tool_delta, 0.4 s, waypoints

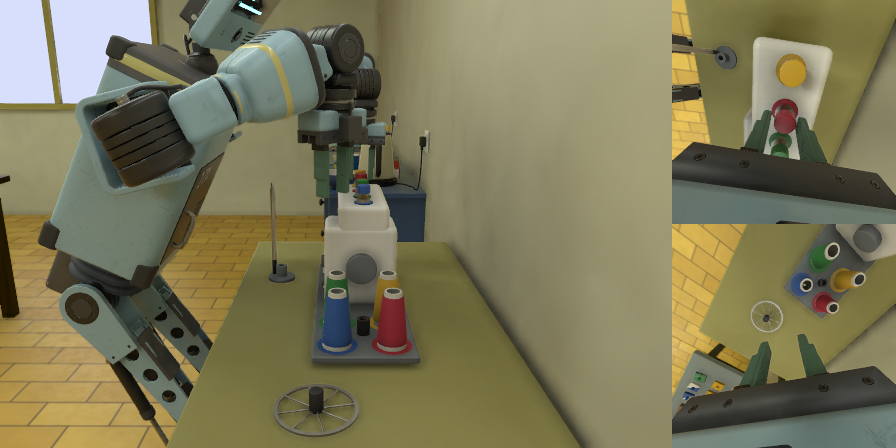R -4 174 839, 0 100 -1, 64 0 77, 38. L 60 231 1270, 0 100 0, 100 0 -9, 35. Base. Camera 517, 0 27 96, 100 0 0

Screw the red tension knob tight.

R500500500 L500500500500500513465 B500500500
